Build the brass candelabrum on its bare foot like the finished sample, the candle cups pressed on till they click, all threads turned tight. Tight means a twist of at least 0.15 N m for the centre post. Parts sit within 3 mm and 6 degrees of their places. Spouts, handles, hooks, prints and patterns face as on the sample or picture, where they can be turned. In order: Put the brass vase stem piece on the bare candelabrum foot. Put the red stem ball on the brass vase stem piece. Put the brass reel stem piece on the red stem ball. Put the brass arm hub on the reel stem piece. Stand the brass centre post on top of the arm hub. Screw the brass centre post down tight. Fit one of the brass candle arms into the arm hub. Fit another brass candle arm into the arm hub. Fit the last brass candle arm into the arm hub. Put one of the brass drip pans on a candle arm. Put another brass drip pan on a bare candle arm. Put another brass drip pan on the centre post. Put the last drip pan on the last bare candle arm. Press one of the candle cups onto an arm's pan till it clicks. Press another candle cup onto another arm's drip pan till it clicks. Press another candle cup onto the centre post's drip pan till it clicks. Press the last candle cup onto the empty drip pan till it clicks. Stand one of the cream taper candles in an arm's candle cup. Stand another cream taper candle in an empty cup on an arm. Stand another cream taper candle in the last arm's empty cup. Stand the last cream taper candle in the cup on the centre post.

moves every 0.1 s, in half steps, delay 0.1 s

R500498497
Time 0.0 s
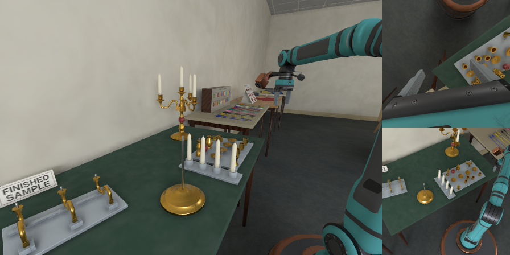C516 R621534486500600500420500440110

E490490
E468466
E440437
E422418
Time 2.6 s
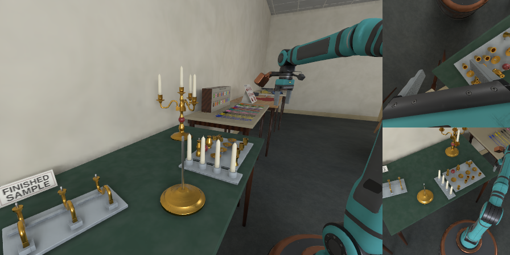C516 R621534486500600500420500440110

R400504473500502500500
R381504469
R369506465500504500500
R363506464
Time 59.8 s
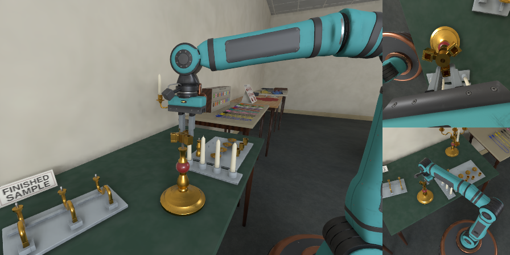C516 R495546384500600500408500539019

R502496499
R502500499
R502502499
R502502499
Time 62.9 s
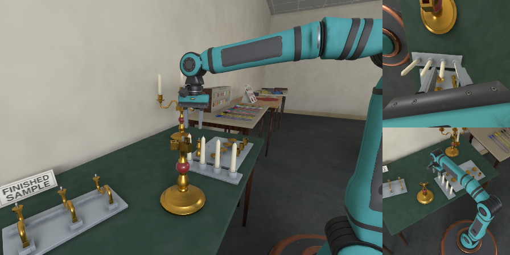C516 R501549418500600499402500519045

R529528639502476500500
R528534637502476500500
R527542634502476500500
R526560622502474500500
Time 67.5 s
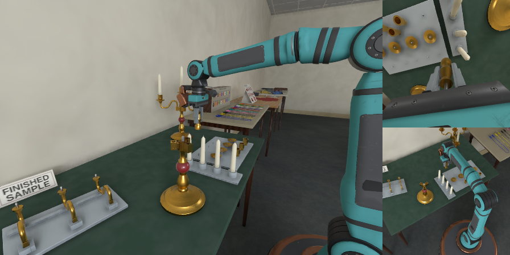C516 R506550448500600501453501412026

R487458415498400501500
R485462415498400500500
R483464415498400500500
R485464414500400500500
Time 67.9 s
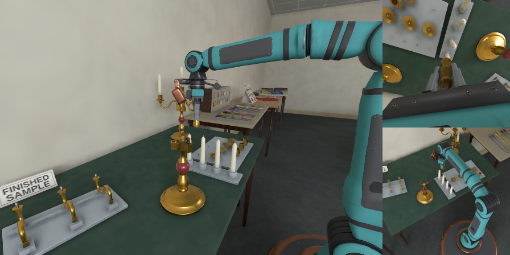C516 R503543435500600501509501400026

R485462412500400500500
R485462413500398500500
R485462413498398499500
R485462415498398499500
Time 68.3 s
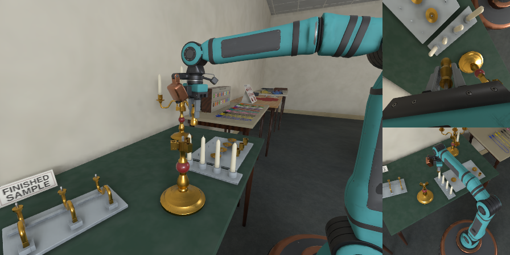C516 R501538421500600501561501421026

R485462415499400499500
R485464414500400500500
R486464413498400501500
R486464414498400501500
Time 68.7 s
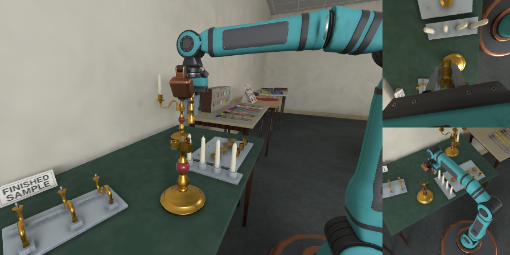C516 R498532407500600501594500467026

R487462415498400500500
R485462415500400500500
R485462414500398500500
R485466414500398500500
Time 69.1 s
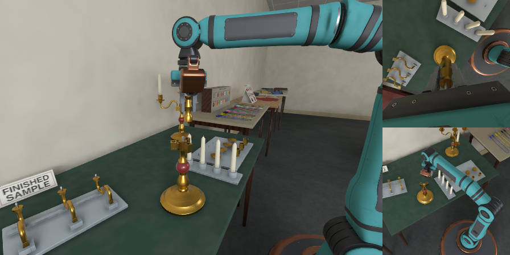C516 R495527393500600500597500523026

R487472418498404499500
R490496437498424499500
R493522457500448500500
R498528479
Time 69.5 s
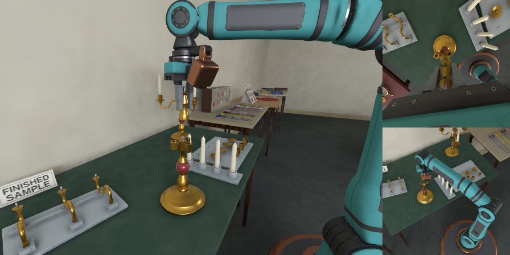C516 R492523380500600500572500570026

R502518490
hold
hold
hold
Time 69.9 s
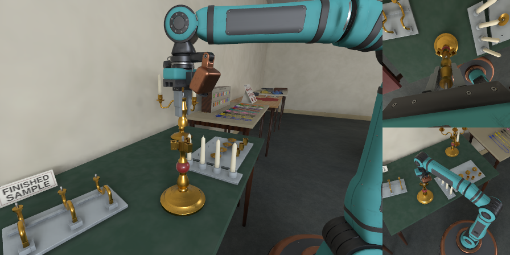C516 R492527377500600500563500578026

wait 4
R502518499
R500538500
R500546500499500498500
R501538502
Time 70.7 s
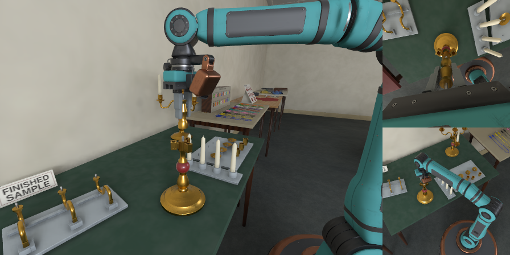C516 R492530377500600500563500578026

R503526500
R503520500
R504518499
R504516499
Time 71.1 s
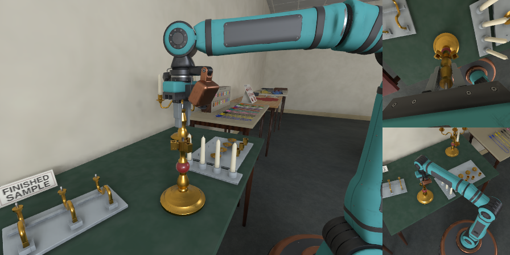C516 R491536377501600500563500578026

R502510499
R502502499
R502498499
hold
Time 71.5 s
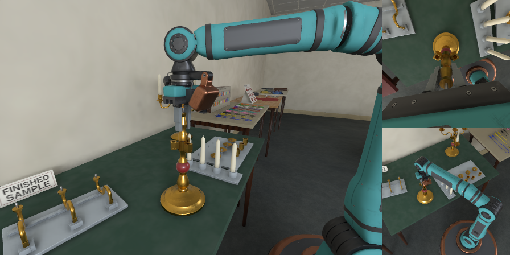C516 R492538377501600500563500578026

hold
R503496500
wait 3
R502498499500544500500
R502498499501588502500
R501498499501626501500
R501498498502638501500
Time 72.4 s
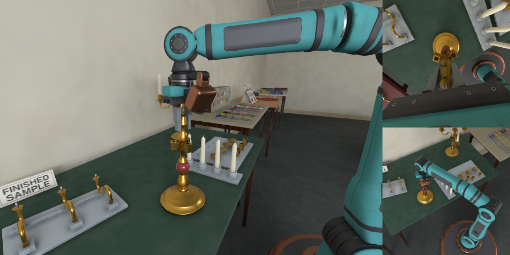C516 R492538377501600500582500557026

R501498498500642500500
R503498499500642500500
R502498500500644500500
R502498500500644500500
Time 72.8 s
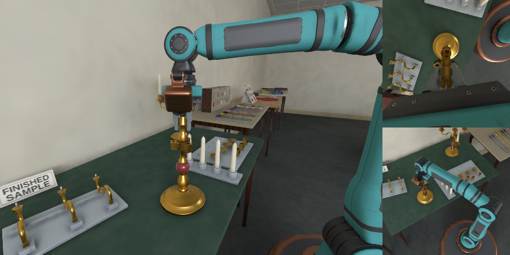C516 R492538377500600500598500482026

R502498499500644500500
R502498499500642500500
R502498499500642500500
R503498500501642498500
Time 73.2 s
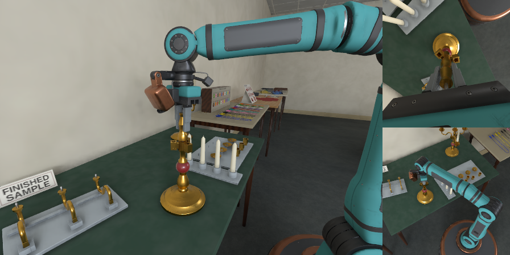C516 R492538377500600500555500416026

R503498499501642498500
R502498499501642498500
R502498498500644500500
R502498498500644500500
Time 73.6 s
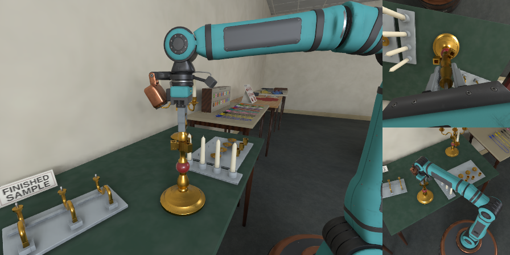C516 R492538377501600500478500402026

R502498499500644500500
R502498499500642500500
R501498499501642499500
R501498498501642498500
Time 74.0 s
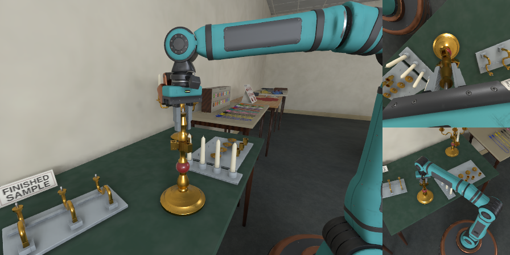C516 R492538377500600499414500449026

R503498499501644498500
R502498499500644498500
R502498498500642498500
R502498498500642498500
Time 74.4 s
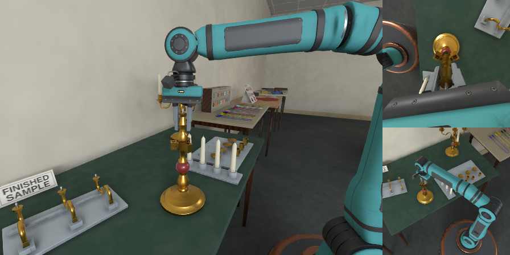C516 R492538377500600499404500527026

R501498497501642497500
R501498497501636497500
R501498499499598499500
R501498498498554499500
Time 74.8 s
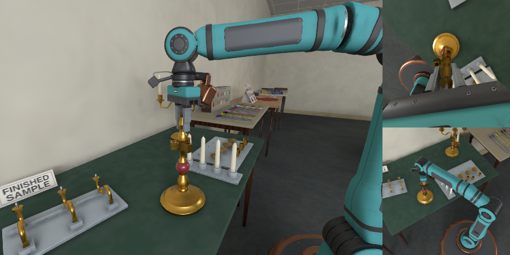C516 R492539377500600500450500587026

hold
hold
hold
hold
R503496499500500500500
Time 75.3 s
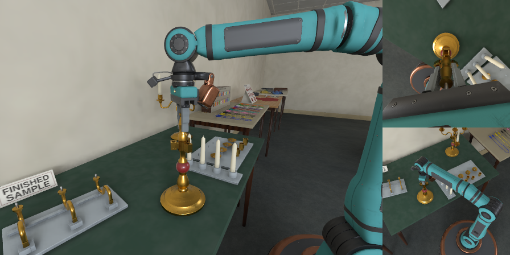C516 R492539377500600500465500593026

hold
hold
hold
R503496499500500500500
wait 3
R503498499500500500511
hold
hold
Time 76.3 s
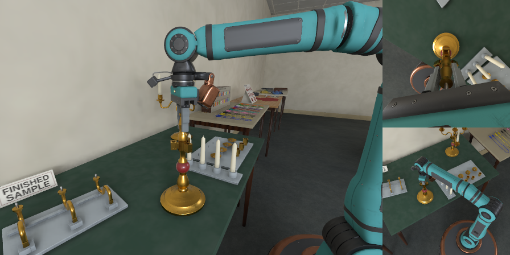C516 R492539377500600500465500594037

hold
R504496501500490500500
R503498499498454499500
R501498498497414501500
R501500498497382501500
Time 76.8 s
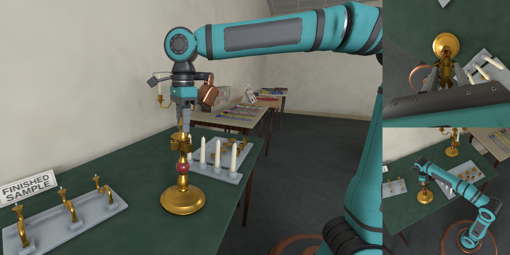C516 R492538377501600500459500591037

R501498498499366502500
R503498500500360500500
R503498500501358502500
R503498501501358502500
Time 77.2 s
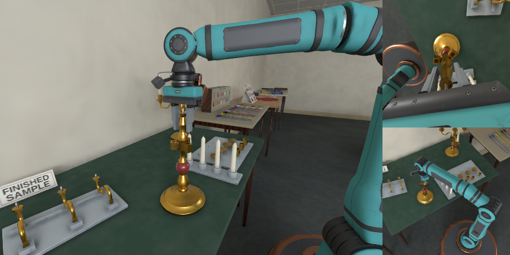C516 R492539377501600499410501544037

R504498499500358502500
R504496500500358500500
R502498498500356500500
R503498499498356499500
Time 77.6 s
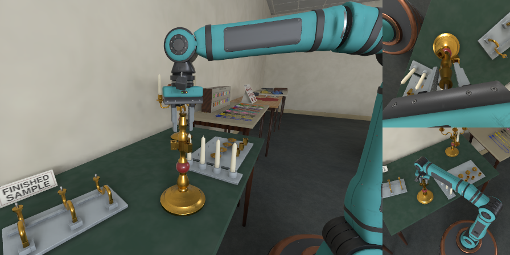C516 R492539377500600500406500466037

R503498499499356502500
R503496500499358501500
R503496500498358501500
R503496501498358501500
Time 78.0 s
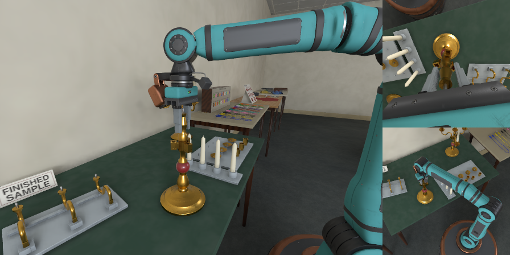C516 R492539377500600500460500408037

R502498500498358500500
R504498500500358502500
R504498499500358502500
R503498499500356500500
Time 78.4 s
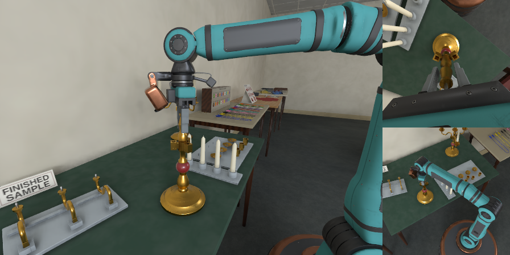C516 R491539377500600500538499408037

R503496499500356500500
R503498500500356500500
R503496501498358501500
R502498499500358500500
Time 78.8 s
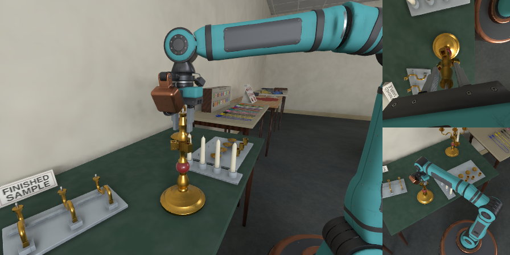C516 R491539377500600500589500455037

R502498500500358500500
R502498500500358500500
R504496499500362500500
R503496499500398500500
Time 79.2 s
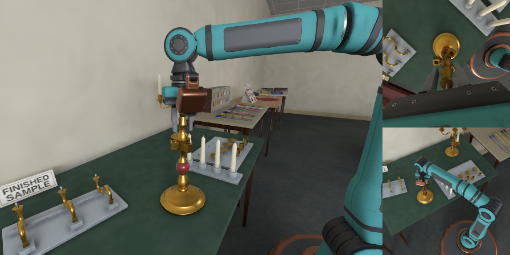C516 R491539377500600500591500542037

R503498500500440500500
hold
R503498500
hold
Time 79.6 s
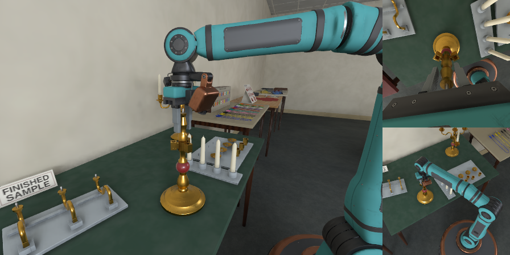C516 R492539377500600500563500578037

R503496500500502500481
hold
hold
hold
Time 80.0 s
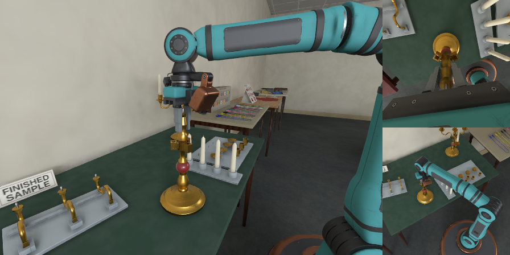C516 R492539377500600500563500578026

R502496499500504500500
R502498499500540500500
R502498499500584500500
R501498499500620500500
R501498498500638500500
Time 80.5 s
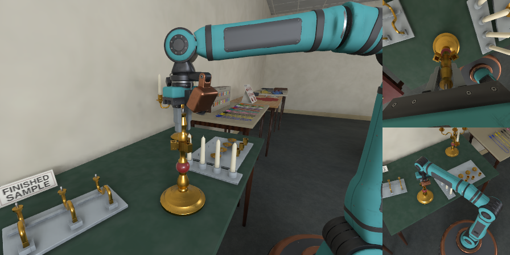C516 R492539377500600500575500566026

R503498499500642500500
R503498499500644500500
R502498498500644498500
R502498498500644498500
